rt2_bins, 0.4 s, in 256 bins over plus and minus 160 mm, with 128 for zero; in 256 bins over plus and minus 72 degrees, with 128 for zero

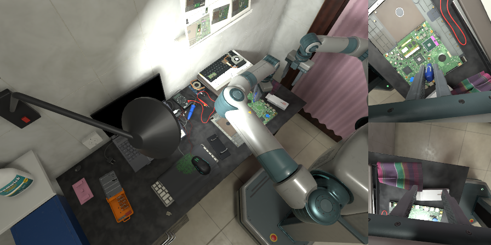R 498 -349 147, 0 0 -100, -100 1 0, 61. L 550 -138 120, 0 1 -100, 87 -49 0, 19. Base. Camera 252 577 1131, 39 -27 -88, -65 -76 -5

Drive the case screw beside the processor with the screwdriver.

0 128 128 128 128 128 128 134 128 132 128 128 128 128 255 128 128 128
